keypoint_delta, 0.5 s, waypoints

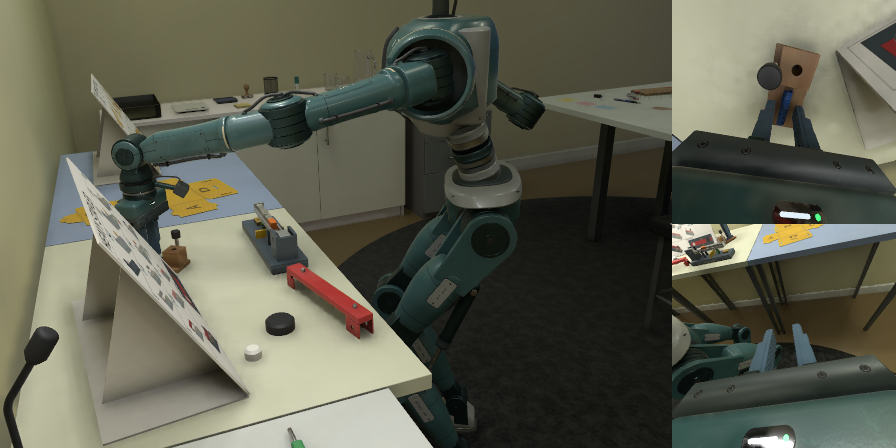R 242 399 1856, -76 47 -46, -52 0 86, 25. L -394 496 1125, 1 100 0, -28 0 -96, 26. Base. Camera 524, -1 37 93, 100 4 0

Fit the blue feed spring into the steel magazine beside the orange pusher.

R500500500 L500503500505499517495499484 B500500500
